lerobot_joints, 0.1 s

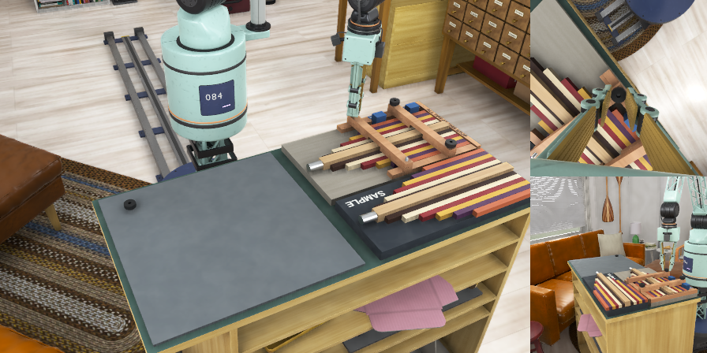R joints -33 32 129 -1 19 165, 515 312 98, 0 0 -100, -75 66 0, 28. Torso joints 100. Camera 1735 -456 927, -74 29 -61, 37 93 0
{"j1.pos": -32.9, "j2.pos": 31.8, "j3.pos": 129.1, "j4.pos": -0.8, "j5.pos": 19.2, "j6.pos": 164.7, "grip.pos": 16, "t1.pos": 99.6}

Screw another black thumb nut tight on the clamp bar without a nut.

{"j1.pos": -32.9, "j2.pos": 31.7, "j3.pos": 129.1, "j4.pos": -0.7, "j5.pos": 19.2, "j6.pos": 166.0, "grip.pos": 24, "t1.pos": 99.7}
